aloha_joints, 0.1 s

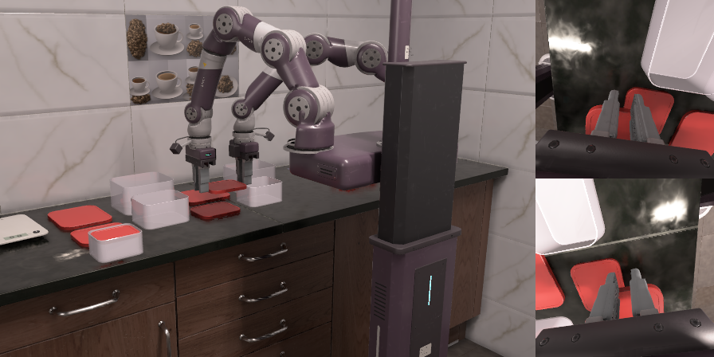R joints -48 47 23 67 0 43 -43, 388 174 959, -1 0 -100, -100 -1 1, 20. L joints 23 28 27 104 2 20 -115, 388 326 960, 1 -1 -100, 100 0 1, 20. Torso joints 801. Base. Camera -1052 1128 1411, 78 -57 -25, -59 -81 0
[0.403, 0.491, 0.472, 1.823, 0.040, 0.348, -2.009, 0.21, -0.834, 0.812, 0.398, 1.176, 0.006, 0.756, -0.751, 0.21, 0.801, 0.000, 0.000, 0.000]

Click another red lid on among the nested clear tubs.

[0.399, 0.491, 0.473, 1.825, 0.082, 0.358, -2.042, 0.21, -0.836, 0.806, 0.399, 1.177, 0.026, 0.738, -0.773, 0.21, 0.801, 0.008, 0.059, 0.003]
